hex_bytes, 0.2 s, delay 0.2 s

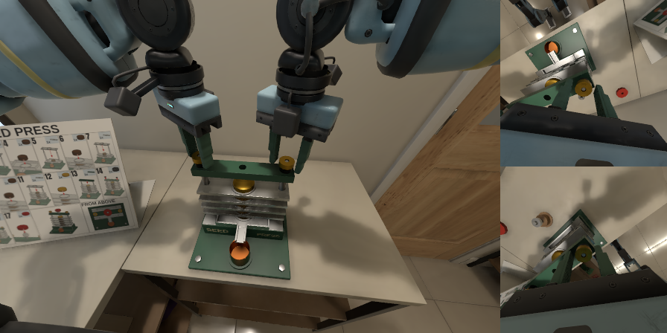R 68 202 240, 0 100 0, 84 0 -55, 41. L -99 203 258, 0 100 0, -73 0 68, 41. Base. Head 5 42. Camera 451, 0 67 74, 100 0 0

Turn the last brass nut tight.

7FE7FC8068017FC348A0B7FE7F980580080D336A0B800800800800800
